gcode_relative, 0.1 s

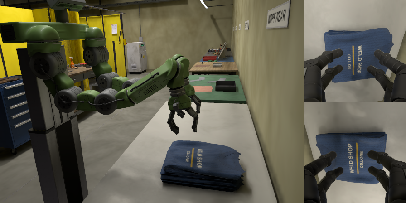R 645 -116 1062, 18 1 -98, -98 -3 -18, 60, tips 19 -44 147, 18 32 147, -18 35 147, -18 -34 147. L 638 80 1062, 18 1 -98, 98 3 18, 60, tips 19 44 147, 18 -32 146, -18 -34 147, -18 34 147. Base. Camera 784 -1011 1448, -28 92 -28, 96 28 -5

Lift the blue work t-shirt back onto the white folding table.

T1 G91 G1 X-6.0 Y-0.1 Z-6.9 A0.0 B0.4 C0.5 S46.4
T1 M100 (thumb) 0.0 4.0 0.0
T1 M100 (index) 0.0 1.5 0.0
T1 M100 (middle) 0.0 3.7 0.0
T1 M100 (ring) 0.0 -2.7 0.0
T2 G91 G1 X-6.6 Y-1.0 Z-6.5 A0.0 B0.0 C0.0 S46.1
T2 M100 (thumb) 0.0 -3.6 0.0
T2 M100 (index) 0.0 -1.5 0.0
T2 M100 (middle) 0.0 -3.5 0.0
T2 M100 (ring) 0.0 3.6 0.0
